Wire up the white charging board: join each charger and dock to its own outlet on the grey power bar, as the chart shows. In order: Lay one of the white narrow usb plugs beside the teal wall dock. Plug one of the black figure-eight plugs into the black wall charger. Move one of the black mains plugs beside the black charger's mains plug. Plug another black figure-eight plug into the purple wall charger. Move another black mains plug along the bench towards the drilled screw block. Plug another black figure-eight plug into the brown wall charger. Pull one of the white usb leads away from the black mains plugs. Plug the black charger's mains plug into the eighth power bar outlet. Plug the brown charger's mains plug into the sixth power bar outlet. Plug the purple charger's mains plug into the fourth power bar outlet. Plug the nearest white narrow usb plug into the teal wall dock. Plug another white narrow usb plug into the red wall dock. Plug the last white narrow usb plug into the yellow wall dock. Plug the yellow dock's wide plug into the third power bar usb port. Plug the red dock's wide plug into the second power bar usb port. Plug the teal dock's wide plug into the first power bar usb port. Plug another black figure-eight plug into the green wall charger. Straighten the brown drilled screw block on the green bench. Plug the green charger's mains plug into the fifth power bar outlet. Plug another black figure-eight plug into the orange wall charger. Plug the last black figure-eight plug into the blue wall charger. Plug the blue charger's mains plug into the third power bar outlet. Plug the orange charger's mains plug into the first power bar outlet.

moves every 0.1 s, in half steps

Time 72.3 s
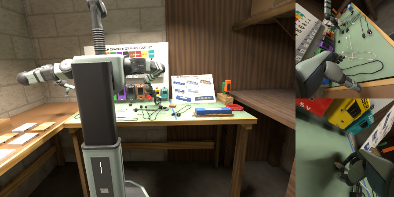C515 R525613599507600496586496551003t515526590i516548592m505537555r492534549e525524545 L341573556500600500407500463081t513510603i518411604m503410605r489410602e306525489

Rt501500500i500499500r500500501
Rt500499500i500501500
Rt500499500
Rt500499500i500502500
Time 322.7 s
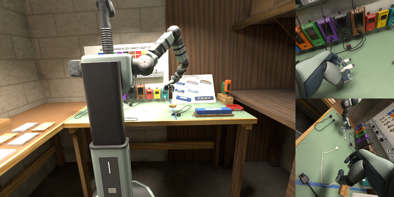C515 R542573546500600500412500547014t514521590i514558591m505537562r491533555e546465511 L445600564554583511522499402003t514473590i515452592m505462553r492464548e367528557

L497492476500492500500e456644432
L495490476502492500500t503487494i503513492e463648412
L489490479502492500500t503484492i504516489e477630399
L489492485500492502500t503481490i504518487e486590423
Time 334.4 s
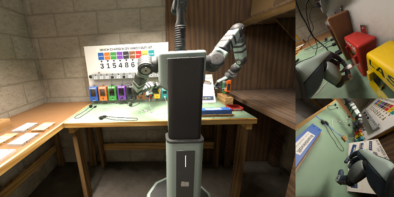C515 R650573552500600500412500547014t514521590i514558591m505537562r491533555e653465517 L502601623497587549600507495004t515473591i516452592m505462552r492463546e478564545

hold
L500498500
hold
hold
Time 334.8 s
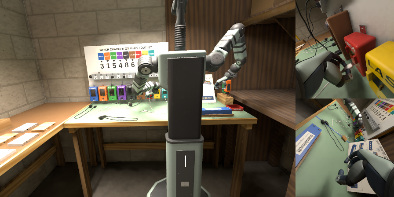C515 R650573552500600500412500547014t514521590i514558591m505537562r491533555e653465517 L502601623497587549600507495004t516474591i516453592m505462552r492463546e478563545

hold
hold
hold
hold
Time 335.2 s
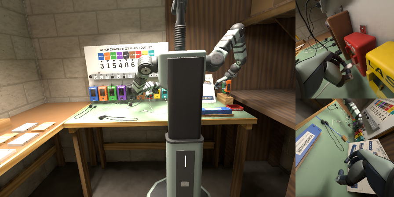C515 R650573552500600500412500547014t514521590i514558591m505537562r491533555e653465517 L502601623497587549600507495003t517473591i516453592m505462552r492463546e478564545

hold
hold
Lt500488494m500500501r500500501
hold
L500500500
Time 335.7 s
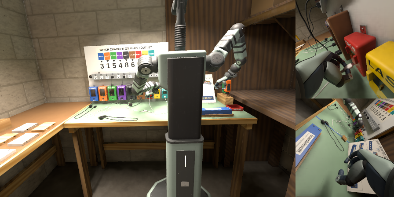C515 R650573552500600500412500547014t514521590i514558591m505537562r491533555e653465517 L502601623497587549600507495003t516473591i516453592m505462553r492463547e478564545

L502500502
L502500504
hold
L498502502
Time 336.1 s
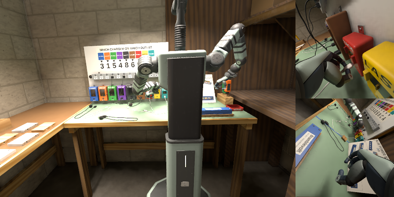C515 R650573552500600500412500547014t514521590i514558591m505537562r491533555e653465517 L503602624497587549600507495003t516473591i516453592m505462553r492463547e479563545

L496502502
L496500502t501485493i503514491
L498498502t502483491i504516489
L498498502t502480489i504518487
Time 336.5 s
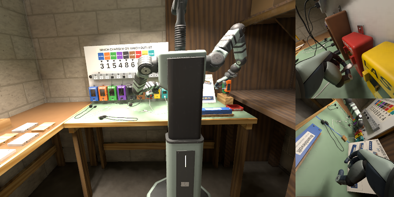C515 R650573552500600500412500547014t514521590i514558591m505537562r491533555e653465517 L503602624497587549600507495003t515473591i515453592m505462553r492463547e479563546

Lt503478487i505519485
Lt503476485i505521483
Lt504476484i506522481
hold
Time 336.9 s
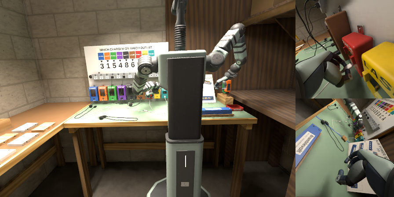C515 R650573552500600500412500547014t514521590i514558591m505537562r491533555e653465517 L503602624497587549600507495003t515473591i515453592m505462553r492463547e479563546

L498500502500500502500
L498500504500500508500
L498500504500500506500
L500498506500500492500
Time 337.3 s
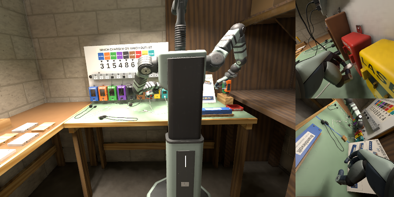C515 R650573552500600500412500547014t514521590i514558591m505537562r491533555e653465517 L503602624494587549599510495003t515473591i515453592m505462553r492463547e479562547

L498498506499500484500
L498498506500500492500
L496498506500500504500
hold
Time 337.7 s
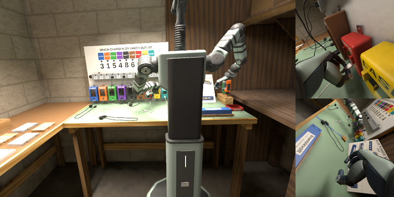C515 R650573552500600500411500547014t514521590i514558591m505537562r491533555e653465517 L503602624497587549600507495003t515473591i515452592m505462553r492463547e479563546

hold
hold
L496498506
L496498506500500502500
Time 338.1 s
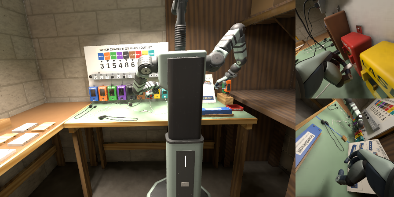C515 R650573552500600500412500547014t514521590i514558591m505537562r491533555e653465517 L503602624497587549600507495003t515473591i515452592m505462553r492463547e479562546

L494498506500500508500
L494496506
L494496508500498492500
L492498510499498482500
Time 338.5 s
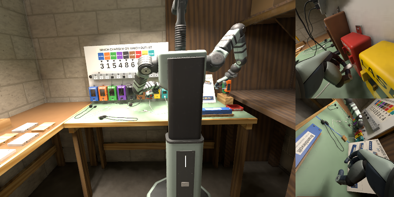C515 R650573552500600500412500547014t514521590i514558591m505537562r491533555e653465517 L503602625497587549600506495003t515473591i515452592m505462553r492463547e479562547

L494498510502500492500
L496496508502500504500
hold
L500498508
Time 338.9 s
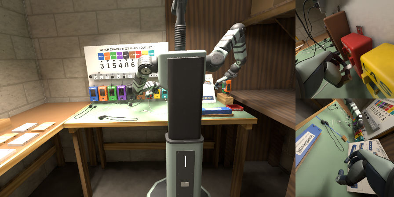C515 R649573552500600500411500547014t514521590i514558591m505537562r491533555e653465517 L502602625497587549600507495003t513473591i515452592m505462553r492463547e479562546

L500498508500500500500
hold
hold
hold
